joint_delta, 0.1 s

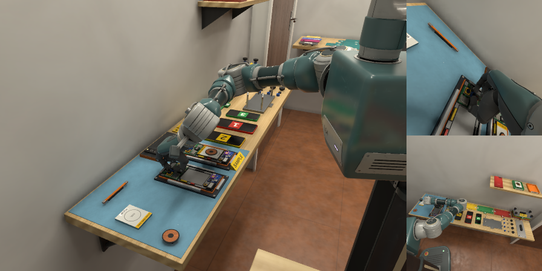R joints 69 40 -86 120 36 -105 94, 486 -121 816, -7 -16 -98, 92 -39 0, 2, tips 18 35 106, 18 60 107, 7 44 67, -10 41 59, -22 41 53. Torso joints 617. Base. Camera 329 586 1325, 9 -87 -48, -100 -10 0

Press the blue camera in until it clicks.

R505501507505508493497501t500499500i500501501m500499504r500500502l501498503
